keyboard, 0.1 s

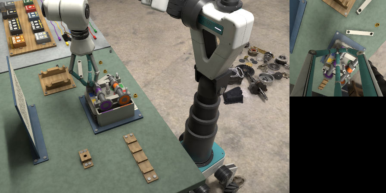R -214 658 799, 0 100 0, 90 0 44, 10, tips 0 -12 199, 10 6 201, -9 6 200. Camera 777, 0 68 74, 100 0 0

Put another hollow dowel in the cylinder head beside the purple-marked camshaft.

> z2 thumb 0 -1 0 index 1 1 0 middle -2 1 -1
